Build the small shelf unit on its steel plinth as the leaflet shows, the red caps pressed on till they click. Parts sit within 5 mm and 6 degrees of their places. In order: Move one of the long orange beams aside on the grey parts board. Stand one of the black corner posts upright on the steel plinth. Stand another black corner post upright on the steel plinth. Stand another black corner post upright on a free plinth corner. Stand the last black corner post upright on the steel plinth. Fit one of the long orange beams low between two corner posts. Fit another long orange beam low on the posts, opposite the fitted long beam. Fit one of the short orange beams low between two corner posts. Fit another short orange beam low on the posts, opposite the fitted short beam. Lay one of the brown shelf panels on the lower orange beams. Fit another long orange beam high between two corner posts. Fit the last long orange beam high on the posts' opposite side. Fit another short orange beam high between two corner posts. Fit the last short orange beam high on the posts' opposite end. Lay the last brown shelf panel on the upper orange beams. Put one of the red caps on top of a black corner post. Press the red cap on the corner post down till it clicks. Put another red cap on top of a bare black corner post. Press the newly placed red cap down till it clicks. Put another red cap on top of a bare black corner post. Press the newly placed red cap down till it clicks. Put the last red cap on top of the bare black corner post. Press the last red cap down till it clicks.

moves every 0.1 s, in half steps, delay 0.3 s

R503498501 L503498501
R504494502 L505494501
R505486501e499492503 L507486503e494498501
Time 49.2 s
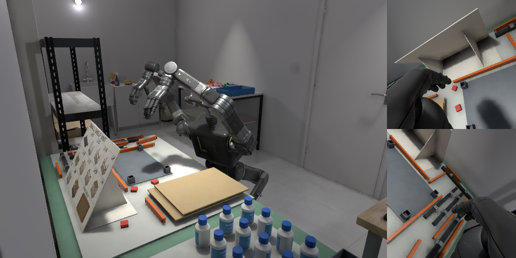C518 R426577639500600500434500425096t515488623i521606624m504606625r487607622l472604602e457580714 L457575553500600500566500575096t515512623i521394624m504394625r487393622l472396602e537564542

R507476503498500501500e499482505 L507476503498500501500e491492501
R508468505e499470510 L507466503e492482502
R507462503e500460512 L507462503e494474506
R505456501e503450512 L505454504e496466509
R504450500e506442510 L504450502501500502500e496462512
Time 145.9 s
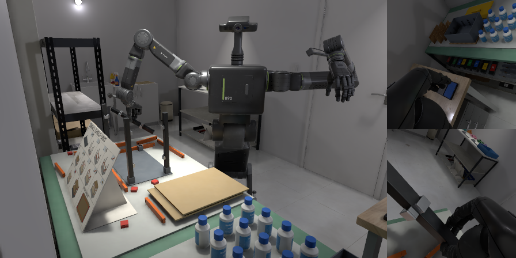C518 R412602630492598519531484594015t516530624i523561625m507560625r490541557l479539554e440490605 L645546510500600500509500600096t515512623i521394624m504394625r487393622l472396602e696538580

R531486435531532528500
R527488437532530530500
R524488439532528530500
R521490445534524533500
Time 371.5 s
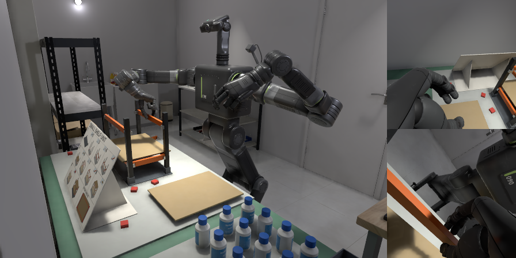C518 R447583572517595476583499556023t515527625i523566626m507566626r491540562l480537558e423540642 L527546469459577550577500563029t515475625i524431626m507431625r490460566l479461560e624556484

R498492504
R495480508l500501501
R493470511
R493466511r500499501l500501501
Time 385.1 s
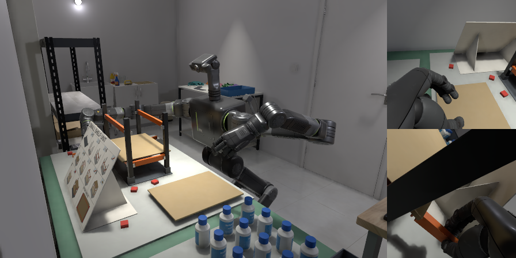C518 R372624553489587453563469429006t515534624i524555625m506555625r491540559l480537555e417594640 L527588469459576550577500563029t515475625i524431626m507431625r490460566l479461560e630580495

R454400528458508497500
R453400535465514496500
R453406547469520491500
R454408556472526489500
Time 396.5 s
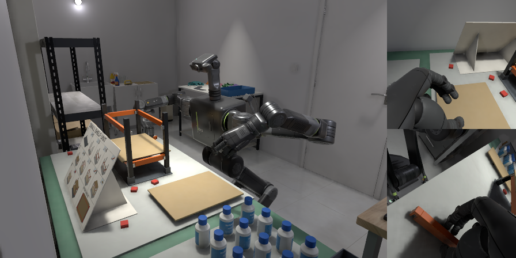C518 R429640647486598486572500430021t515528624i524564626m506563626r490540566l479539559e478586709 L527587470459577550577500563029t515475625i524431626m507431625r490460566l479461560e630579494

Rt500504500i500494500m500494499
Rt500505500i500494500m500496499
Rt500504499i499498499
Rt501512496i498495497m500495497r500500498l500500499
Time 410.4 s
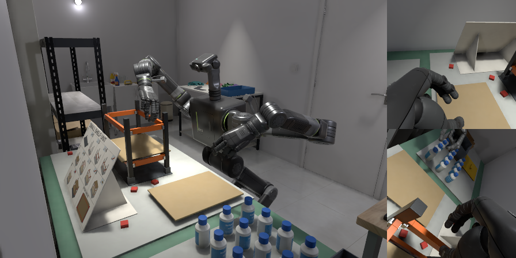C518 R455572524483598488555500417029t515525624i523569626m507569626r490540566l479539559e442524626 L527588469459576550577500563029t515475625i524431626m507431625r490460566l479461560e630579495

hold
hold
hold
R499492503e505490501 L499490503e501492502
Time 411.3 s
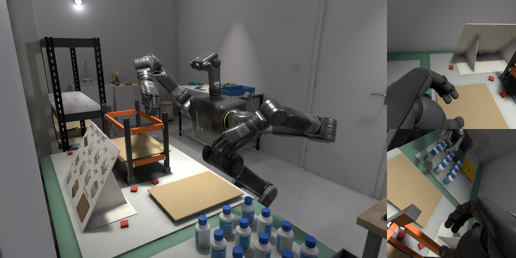C518 R456566525482598488555500417029t515525624i523569626m507569626r490540566l479539559e444522626 L527585470459576550577500563029t515475625i524431626m507431625r490460566l479461560e630577495

R497452499e507456496 L497450502500500500500e503448498
R497456499e505458497 L497454502e504450500
R497458502e503460498 L498456501e504452500
R497454502e503460498 L497454499e503452498
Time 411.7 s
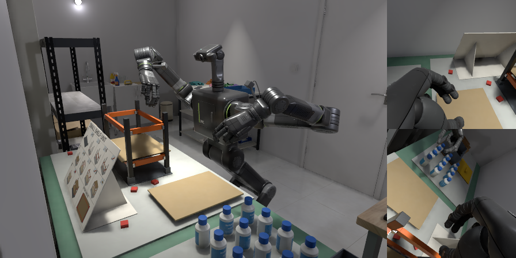C518 R456555525482598488555500417029t515525624i523569626m507569626r490540566l479539559e445513627 L528574470459576550577500563029t515475625i524431626m507431625r490460566l479461560e631567494

R496454500e503458498 L497454499e503452498
R496456500e502458496 L497456502e502452499
R496458500e502458496 L497456502e503450501
R497460499e502460496 L496458500e502450499
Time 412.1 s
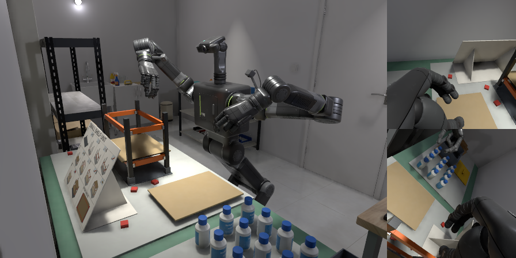C518 R456546525482598488555500417029t515525624i523569626m507569626r490540566l479539559e446505627 L527565470459576550577500563029t515475625i524431626m507431625r490460566l479461560e632557494

R497458499e501460497 L496458500e502452499
R497456502e501460497 L496456500e502452499
R497456502e499460498 L497456502e502452499
R497460502e498462497 L498458501e501450502
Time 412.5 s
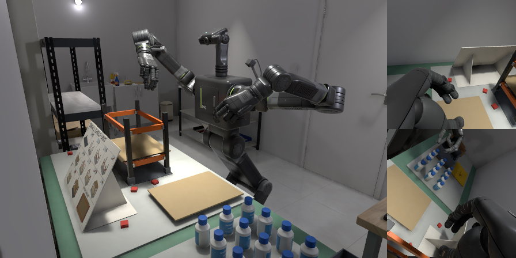C518 R456537525482598488555500417029t515525624i523569626m507569626r490540566l479539559e446497626 L527556470459576550577500563029t515475625i524431626m507431625r490460566l479461560e632547493

R496466500e495464496 L498464501e502450503
R497478502502500499500e493472497 L498476501e503458505
L497488502e502476503
R498498501
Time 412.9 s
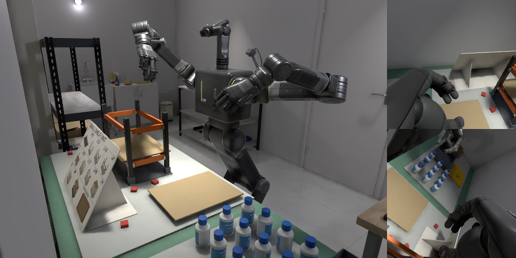C518 R455529524482598488555500417029t515525624i523569626m507569626r490540566l479539559e446489626 L527548470459576550577500563029t515475625i524431626m507431625r490460566l479461560e633537493

hold
hold
hold
hold
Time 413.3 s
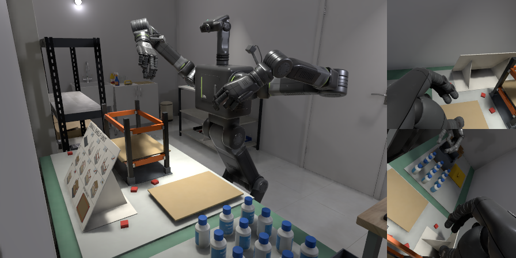C518 R455527524483598489555500417029t515525624i523569626m507569626r490540566l479539559e445485626 L527546470459576550577500563029t515475625i524431626m507431625r490460566l479461560e633531494

B498503500
B494511500
B488523500
B482535499
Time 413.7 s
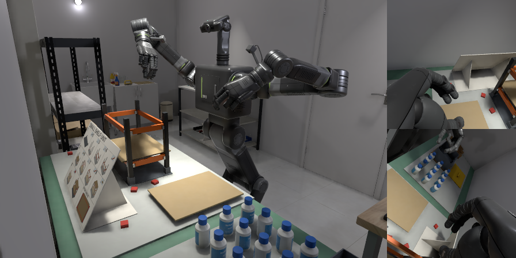C518 R455527524483598489555500417029t515525624i523569626m507569626r490540566l479539559e445485626 L527546470459576550577500563029t515475625i524431626m507431625r490460566l479461560e633531494

B477545499
B474550499
B473553500
B474551499
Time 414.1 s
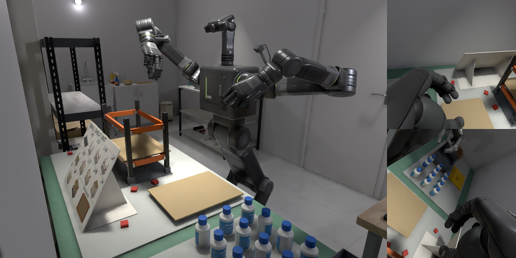C518 R464527520483598488555499416029t515525624i523569626m507569626r490540566l479539559e453485621 L536546465460577550578500563029t515475625i524431626m507431625r490460566l479461560e641531489

B476547499
B479540499
B484530500
B491518500
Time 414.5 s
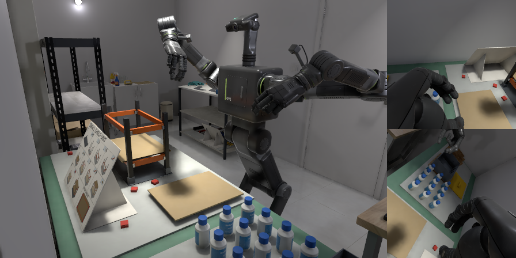C518 R487527506482598489555500416029t515525624i523569626m507569626r490540566l479539559e474485609 L559546451459576550577500563029t515475625i524431626m507431625r490460566l479461560e662531477

hold
hold
hold
hold
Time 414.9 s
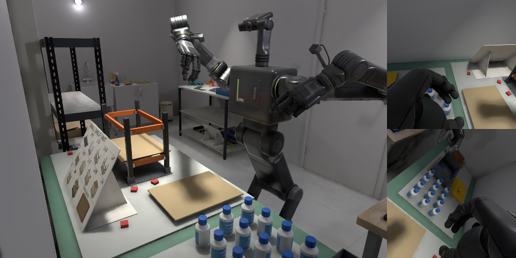C518 R498527501482598489555500416029t515525624i523569626m507569626r490540566l479539559e487485603 L570546446459576550578500563029t515475625i524431626m507431625r490460566l479461560e674531470

hold
hold
hold
hold
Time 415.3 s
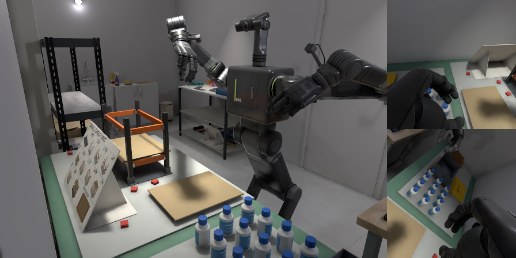C518 R495527502483598488555500416029t515525624i523569626m507569626r490540566l479539559e487485603 L567546447460577550578500563029t515475625i524431626m507431625r490460566l479461560e674531470

hold
hold
R499500503501482509500t500499500i500501500m500501500 L479498503518502503500t500501500m500499500
R501502502501464521500t500494500i500507500m500507500 L463502504536504506500t500506500i500494500m500493500
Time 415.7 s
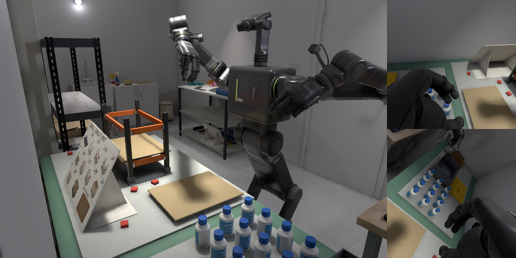C518 R497527501482598489555500416029t515525624i523569626m507569626r490540566l479539559e487485602 L569546446459576550578500563029t515475625i524431626m507431625r490460566l479461560e675531470

R501510502501452525500t500488500i500512500m500512500 L446510504550506505500t500512500i500488500m500488500
R497520502501452525500t500484500i500516500m500516500 L438518505555508502500t500516500i500484500m500484500
R493530504501452525500t500482500i500517500m500517500 L421528512555508498500t500518500i500483500m500483500
R494538506501452525500t500482500i500517500m500518500 L408538518555508490500t500518500i500483500m500483500
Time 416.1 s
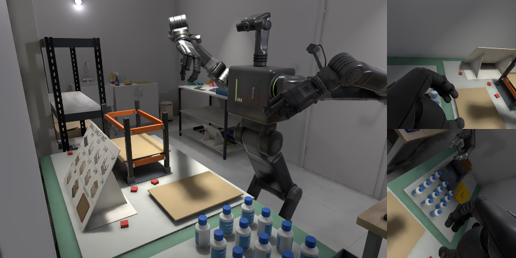C518 R497527501476596485567506426036t515522625i523573626m507573626r490540566l479539559e486486601 L564546447458566562579492561036t515479625i524428626m507427625r490460566l479461560e672532466

R495544508500452523500t500482499i500514500m500518499 L400548523547506481500t500518499i500486500m500483500
R498550508500452523500t501485498i500514498m500515499 L397558527541504475500t500515498i500486498m500485500
R500556507502452522500 L402566531533500469500
R500562504502452522500t500496499 L409572531526496461500
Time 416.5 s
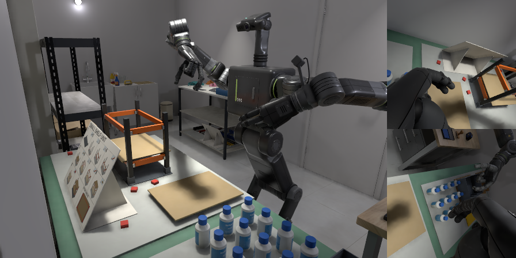C518 R496532501467592477584518449074t515503625i524592626m507591626r490540566l479539559e483490598 L550550450463542583581471550074t515498625i524408626m507409625r490460566l479461560e659536453

R499568505502450522500 L417576529515494456500
R497572507502450522500 L421582529510490450500
R494576506502450520500 L434582526501486448500e408516479
R493578504502450520500 L445584526496484446500e416506485
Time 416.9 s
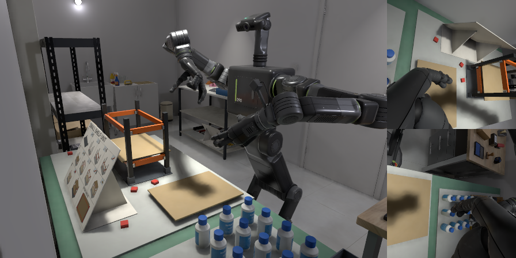C518 R495546501462585464592535484096t515488623i524605624m507606625r490540566l479539559e480496596 L528565456472526593570439538096t515512623i524395624m507394626r490460566l479461560e638544441

R492580502504450519500 L460580522490482448500
R492582502504448519500 L468576521488478449500
R489584502505448516500 L477570516485476451500
R489584502505448516500 L484568516480476451500
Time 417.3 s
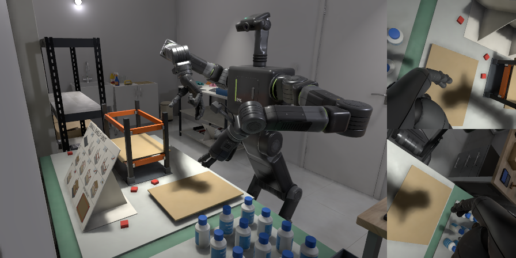C518 R494561501465580452586548517096t515488623i524606624m507606625r490540566l479539559e476503592 L515583460475535590540418542096t515512623i524395624m507394626r490460566l479461560e619549436

R488582500505450516500e493538474 L490566515477474453500
R488582503507448515500e497536472 L493564516476474456500
R488578503507448512500 L498560515475472459500
R488580503508448509500 L500558516473472458500
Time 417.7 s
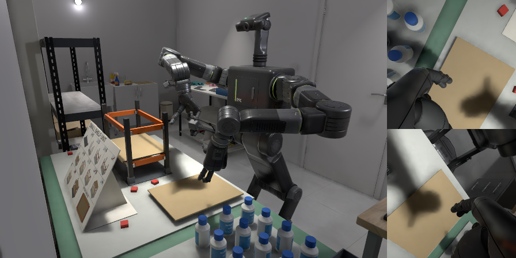C518 R492577501474579445571555544096t515488623i524606624m507606625r490540566l479539559e473513587 L511597463476550583507416553096t515512623i524395624m507394626r490460566l479461560e604549435

R488576500508448509500 L506552513469470460500
R489576502508448509500 L510550513467470464500
R494570501508448509500 L512548512465468472500
R498566504510448508500 L512546512464470479500
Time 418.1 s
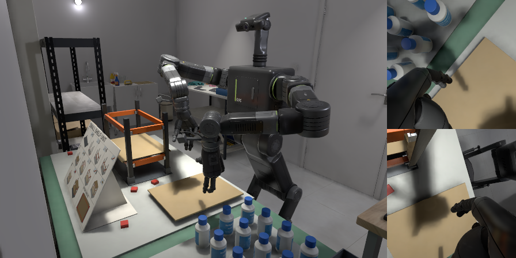C518 R490596500490580441542557571096t515488623i524606624m507606625r490540566l479539559e472521582 L511612465481573566468432566096t515512623i524395624m507394626r490460566l479461560e591549437

R499558505510446505500 L509530507475480489500
R499554505512448504500
R499548505514448503500 L501500502
R502544503513448502500
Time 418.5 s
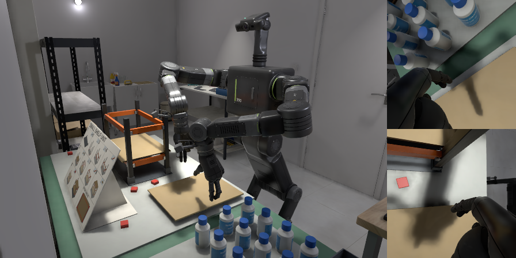C518 R489610500507584446509553584096t515488623i524606624m507606625r490540566l479539559e473529576 L513623465484589542443456570096t515512623i524395624m507394626r490460566l479461560e580551440

R499536503512448500500
R499530503513452499500
R498516501509470499500
R501504502503488501500
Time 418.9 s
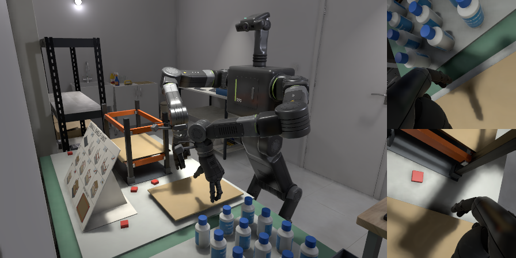C518 R490621501523588459477546586096t515488623i524606624m507606625r490540566l479539559e475536570 L513624465484590541442458570096t515512623i524395624m507394626r490460566l479461560e578551441

hold
hold
R499498503500500500500
hold
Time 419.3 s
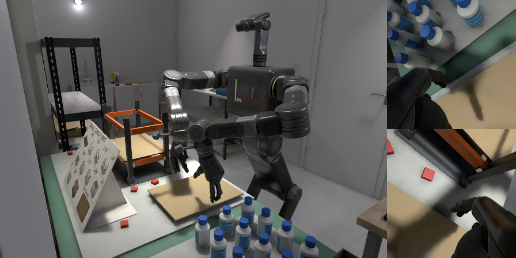C518 R490624502530590469461541582096t515488623i524606624m507606625r490540566l479539559e477539566 L513624465484590541442458570096t515512623i524395624m507394626r490460566l479461560e578551441

hold
R502498503 L501498502499500498500
hold
hold
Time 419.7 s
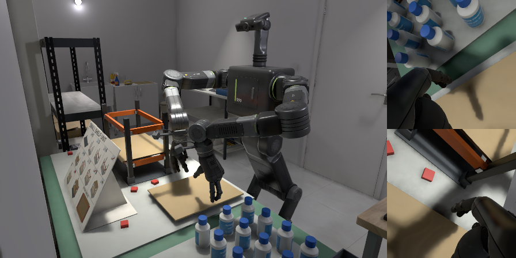C518 R490624502530590469461541582096t515488623i524606624m507606625r490540566l479539559e477539566 L513624465484590541442458570096t515512623i524395624m507394626r490460566l479461560e578551441

hold
hold
Re507484491
R501498502e513466483
Re521452476
